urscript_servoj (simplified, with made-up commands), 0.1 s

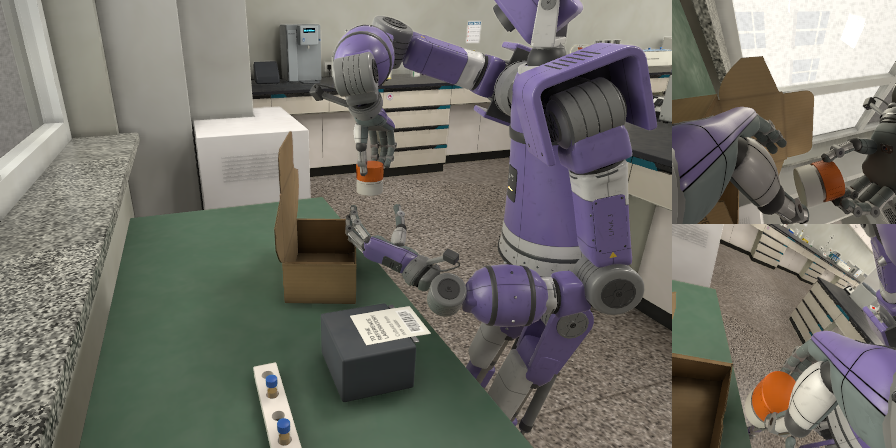R joints 118 1 -103 85 122 -115 -162, 347 7 1170, 0 0 -100, -45 -89 1, 49, tips 16 16 124, 21 80 126, 4 79 125, -12 74 122. L joints -13 4 -1 111 132 -44 -11, 336 64 1087, 14 -84 53, -99 -17 0, 76, tips 15 -1 125, 21 -93 126, 4 -92 126, -13 -93 121. Torso joints 535. Base. Camera 393 996 1455, 3 -92 -39, -100 -2 -1
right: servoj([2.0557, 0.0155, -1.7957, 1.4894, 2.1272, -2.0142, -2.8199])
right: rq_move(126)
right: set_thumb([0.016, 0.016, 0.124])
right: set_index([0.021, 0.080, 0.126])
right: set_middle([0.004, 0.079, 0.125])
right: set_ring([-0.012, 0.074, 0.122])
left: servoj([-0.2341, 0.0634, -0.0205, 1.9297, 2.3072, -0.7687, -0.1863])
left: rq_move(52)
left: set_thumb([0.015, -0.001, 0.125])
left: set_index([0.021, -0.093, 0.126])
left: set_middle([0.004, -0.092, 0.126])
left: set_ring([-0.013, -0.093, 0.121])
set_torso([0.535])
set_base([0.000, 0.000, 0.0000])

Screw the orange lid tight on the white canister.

right: servoj([2.0560, 0.0163, -1.7955, 1.4902, 2.1273, -2.0142, -2.8199])
right: rq_move(164)
right: set_thumb([0.017, 0.045, 0.117])
right: set_index([0.021, 0.063, 0.123])
right: set_middle([0.005, 0.067, 0.122])
left: servoj([-0.2313, 0.0530, -0.0479, 1.9534, 2.2816, -0.7345, -0.1778])
left: rq_move(69)
left: set_thumb([0.015, -0.004, 0.125])
left: set_index([0.021, -0.090, 0.126])
left: set_middle([0.004, -0.088, 0.126])
left: set_ring([-0.013, -0.088, 0.121])
set_base([0.000, 0.000, 0.0001])
